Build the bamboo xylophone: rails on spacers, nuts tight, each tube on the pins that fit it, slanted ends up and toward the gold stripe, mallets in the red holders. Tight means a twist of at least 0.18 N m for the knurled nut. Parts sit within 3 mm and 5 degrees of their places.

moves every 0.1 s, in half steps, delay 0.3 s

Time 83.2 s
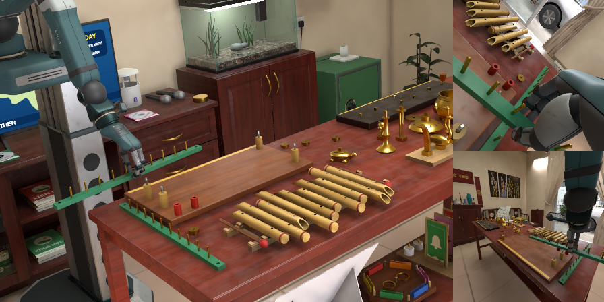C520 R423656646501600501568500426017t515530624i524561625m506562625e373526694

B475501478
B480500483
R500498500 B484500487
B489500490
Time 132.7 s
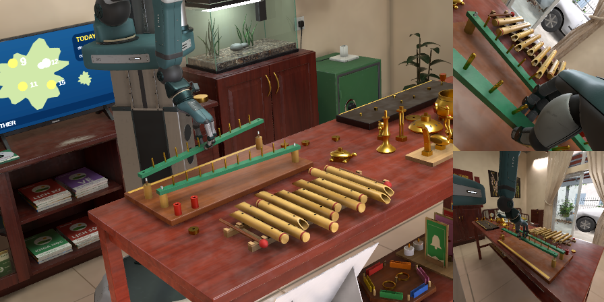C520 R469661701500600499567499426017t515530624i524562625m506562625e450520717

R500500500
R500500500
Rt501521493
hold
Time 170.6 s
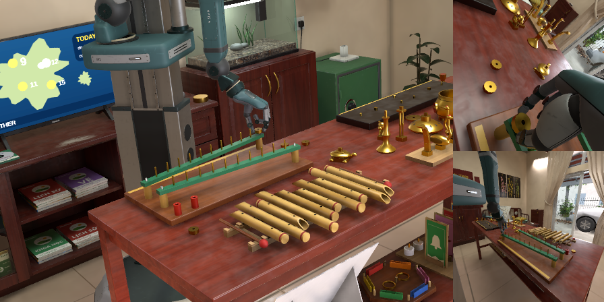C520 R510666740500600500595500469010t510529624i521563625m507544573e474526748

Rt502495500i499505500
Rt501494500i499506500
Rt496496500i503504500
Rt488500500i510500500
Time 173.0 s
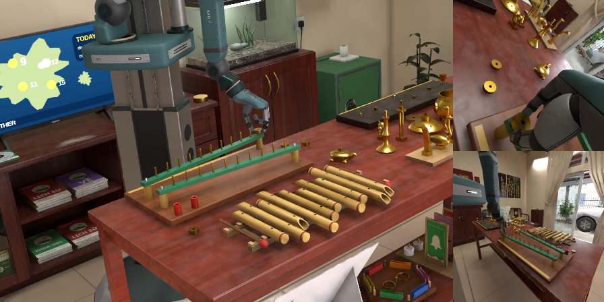C520 R510666740500600500595500469015t516525624i515566626m507544573e474526748

Rt483508500i516493500
Rt489509500i511492500
Rt498510500i502491499
Rt507512499i495489497
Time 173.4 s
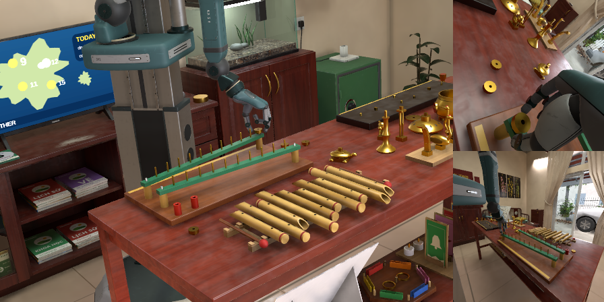C520 R510666740500600500595500469017t505524624i525568626m507544573e474526748

Rt510512499i493488497
Rt509506500i494492498
Rt509505499
Rt510505499i494493497
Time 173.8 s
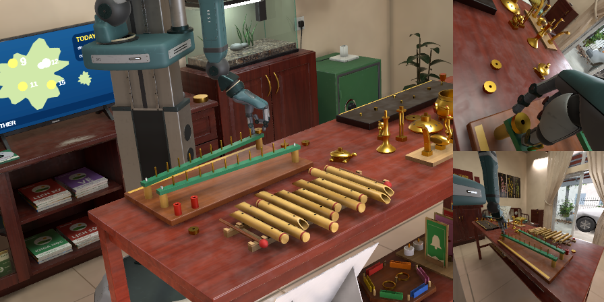C520 R510666740500600500595500469001t501535624i530558625m507544573e474526748

Rt511505498i494493496
Rt512506498i493494497
Rt513507497i493493496
Rt513509497i493492497
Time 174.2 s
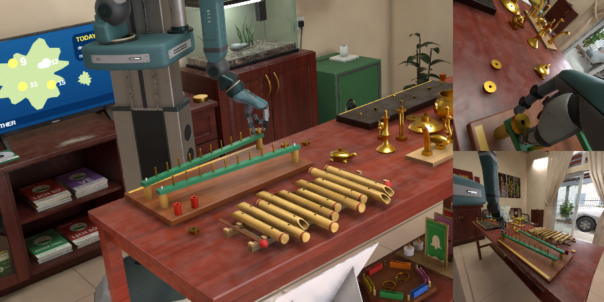C520 R510666740500600500595500469004t503532624i527559626m507544573e474526748

Rt512510497i495491497
Ri497490497
Rt504498500i497503500
Rt503495500i498506500
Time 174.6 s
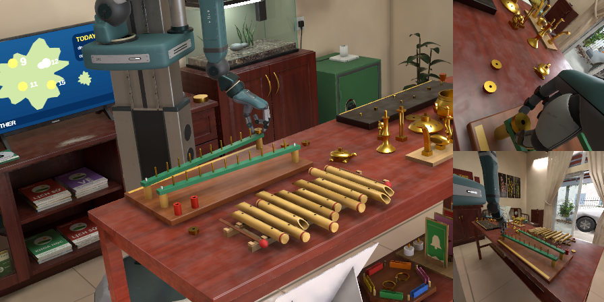C520 R510666740500600500595500469011t510528624i520563625m507544573e474526748

Rt501495500
Rt495497500i505503500
Rt487501500i512499500
Rt483506500i516494500
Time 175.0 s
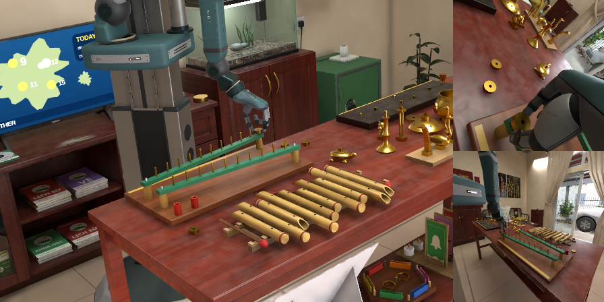C520 R510666740500600500595500469017t516524624i515568625m507544573e474526748

Rt485509500i513492500
Rt494510500i505491500
Rt504512499i497490498
Rt510513499i493488497
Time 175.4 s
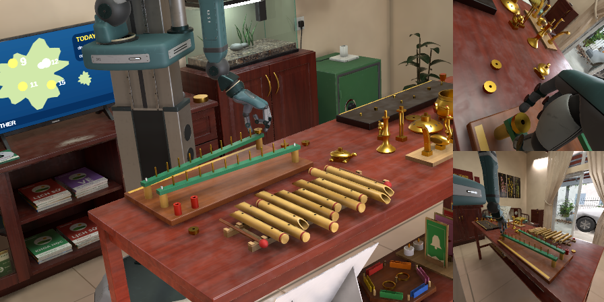C520 R510666740500600500595500469017t504524625i526567626m507544573e474526748

Rt511507499
Ri495492498
Rt510505499i494493497
Rt511505499i493493497
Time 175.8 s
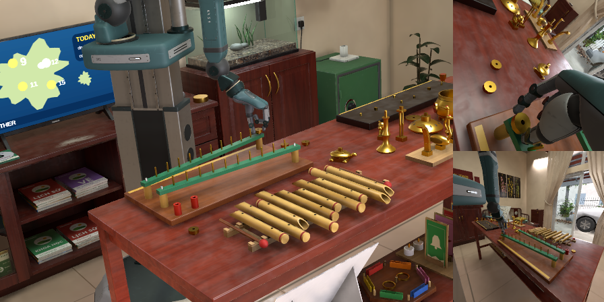C520 R510666740500600500595500469001t500535624i530559625m507544573e474526748

Rt512505498i493493496
Rt513507498i493492497
Rt513508497i494491496
Rt512509497i494490497
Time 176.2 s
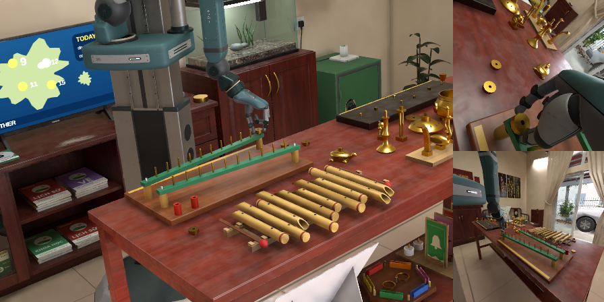C520 R510666740500600500595500469006t504532624i526561626m507544573e474526748

Rt510511497
Rt505499500i497502500
Rt503496500i499505500
Rt502494500i499506500
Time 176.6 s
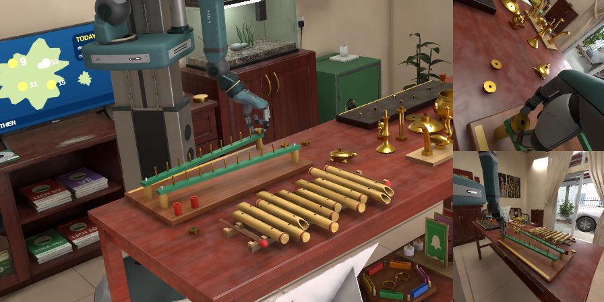C520 R510666740500600500595500469011t513528624i517564626m507544573e474526748

Rt498496500i502504500
Rt490499500i509501500
Rt484504500i515496500
Rt483508500i515492500
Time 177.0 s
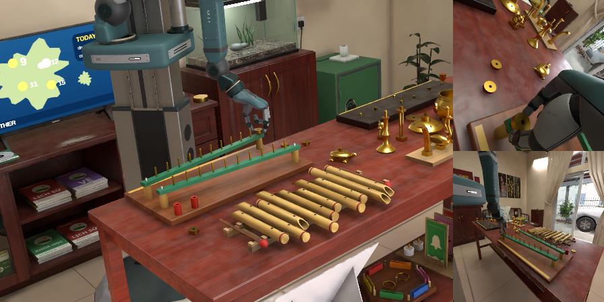C520 R510666740500600500595500469017t517524624i515568626m507544573e474526748

Rt490509500i509491500
Rt500511500i500490499
Rt508512499i494488497
Rt510511499i493489497
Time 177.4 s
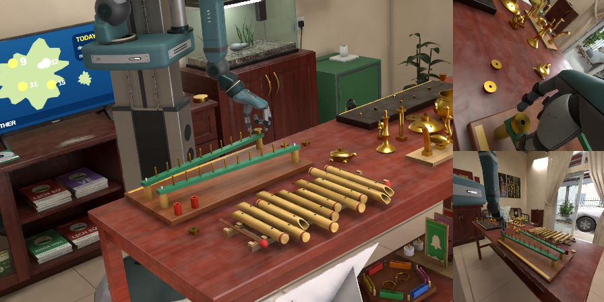C520 R510666740500600500595500469012t499527625i531564626m507544573e474526748

Rt509505499i495493497
Rt509504499i495493497
Rt510504499i494494497
Rt511505498i493494497
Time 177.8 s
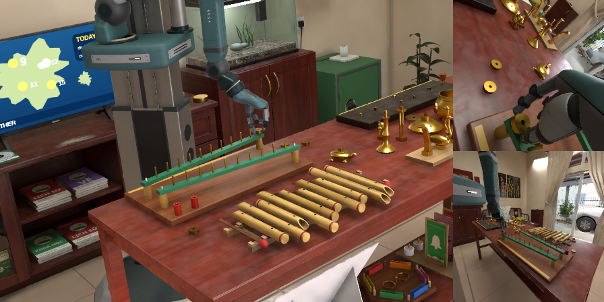C520 R510666740500600500595500469001t501535624i529558625m507544573e474526748

R498500500t512506498i493494497
Rt512507498i493493497
Rt512509497i494492497
Rt510510497i495491497
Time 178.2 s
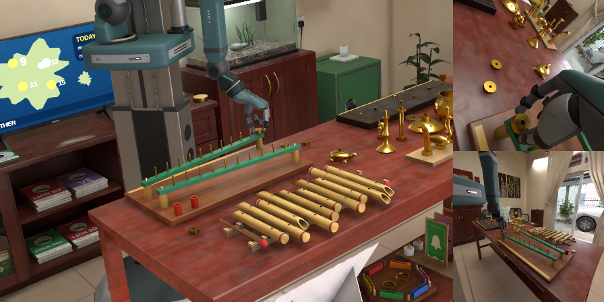C520 R510666740500600500595500469006t505531624i526560625m507544573e474526748

Rt509511497
Rt504497500i498504500
Rt502494500i499506501
Rt499494500i500506500
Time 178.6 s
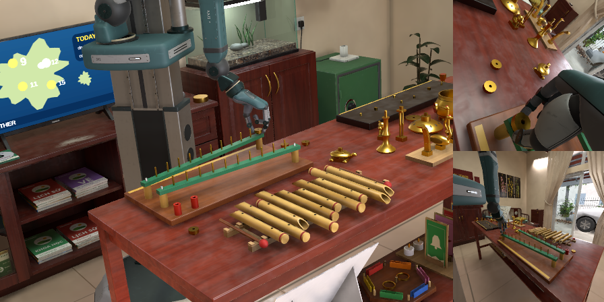C520 R510667740500600500595500469011t514528624i516564625m507544573e474526748

Rt493497500i506503500
Rt486502500i513498500
Rt483507500i516493500
Rt487509500i512492500
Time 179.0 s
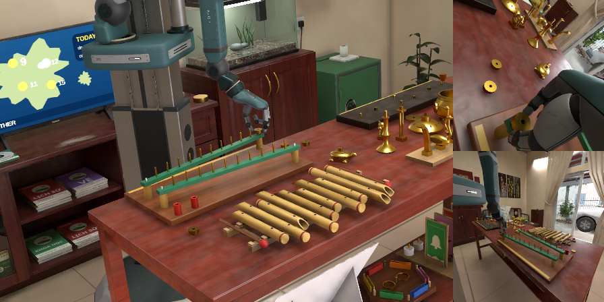C520 R510667740500600500595500469018t517523624i515569626m507544573e474526748

Rt496510500i504491499
Rt505512499i496489498
Rt510512499i493488497
Rt510506500i494492498
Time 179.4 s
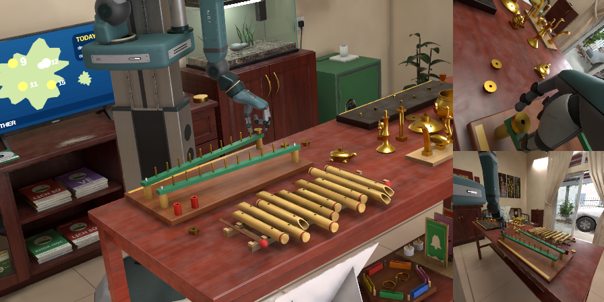C520 R510666740500600500595500469010t498529625i532563626m507544573e474526748

Rt509505499
Rt510505499i494493497
Rt510505498i493493496
Rt511506498i492493496
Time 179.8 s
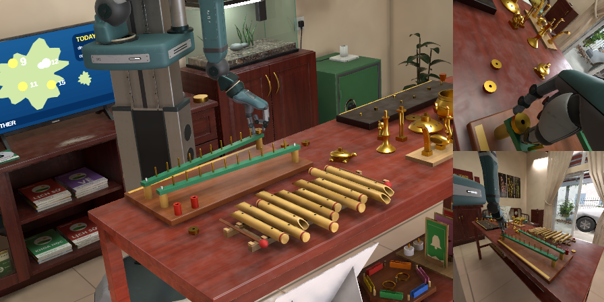C520 R510666740500600500595500469002t502534625i530558625m507544573e474526748

Rt512507497i492493496
Rt512509497i493492497
Rt512510497i495490497
Rt510511497
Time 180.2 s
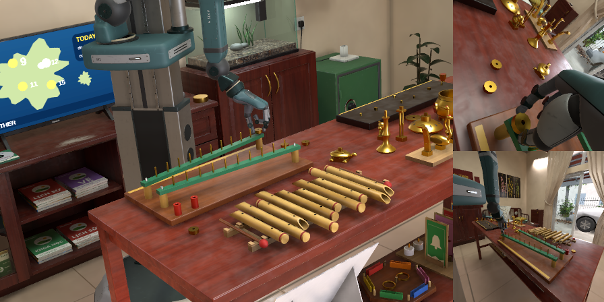C520 R510667740500600500595500469008t506530624i523562625m507544573e474526748

Rt505498500i498502500
Rt503495500i499505500
Rt502495500i499505500
Rt497497500i504504500
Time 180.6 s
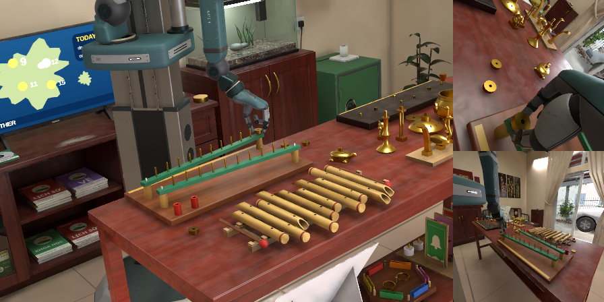C520 R510667740500600500595500469012t514527624i515564625m507544573e474526748

R500500500t489500500i511500500
Rt483505500i516495500
Rt484508500i514492500
Rt492509500i507491500
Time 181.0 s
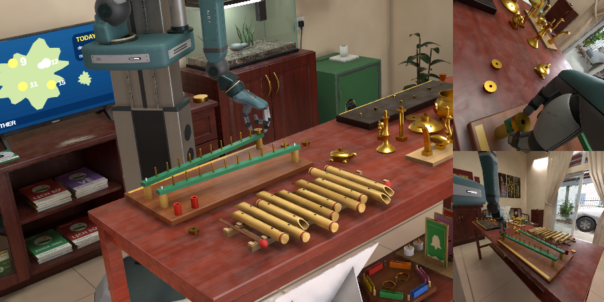C520 R510667740500600500595500469019t514522624i517570625m507544573e474526748

Rt502511500i498490499
Rt509512499i493488497
Rt511508499
Ri495492497
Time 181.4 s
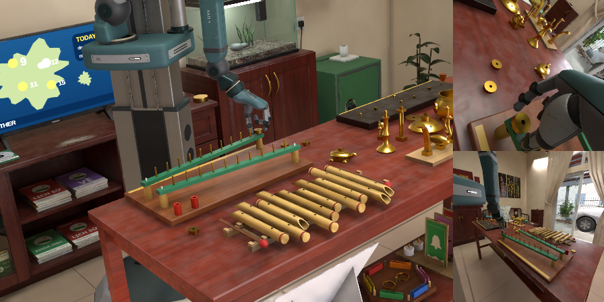C520 R510667740500600500595500469009t497529625i533562626m507544573e474526748

Rt510505499i495493497
Rt510505499i494493497
Rt511506498i493493497
Rt511507498i492493497
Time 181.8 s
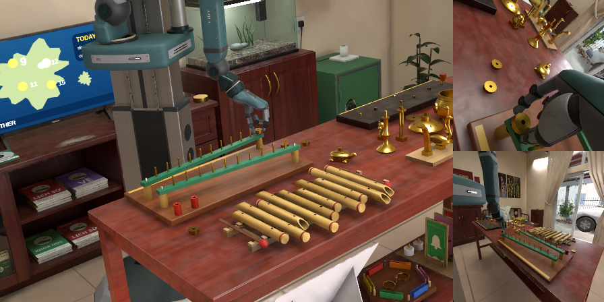C520 R510667740500600500595500469003t502534624i529558625m507544573e474526748

Rt512508497i492492496
Rt511509497i493491497
Rt510510497
Rt505498500i497502500
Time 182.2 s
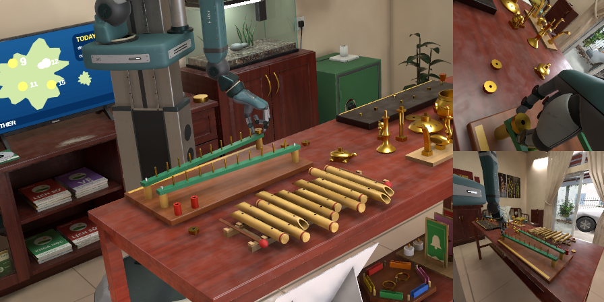C520 R510667740500600500595500469009t508529624i522562626m507544573e474526748

Rt503496500i499504500
Rt502494500i499506500
Rt498496500i501504500
Rt491498500i507502500
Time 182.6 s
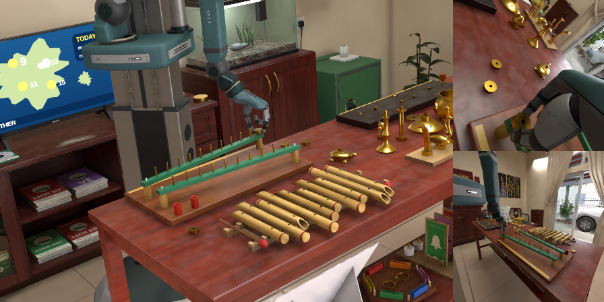C520 R510667740500600500595500469012t515527624i515564626m507544573e474526748

Rt484503500i514497500
Rt483508500i516493500
Rt489509500i511492500
Rt499510500i502491499
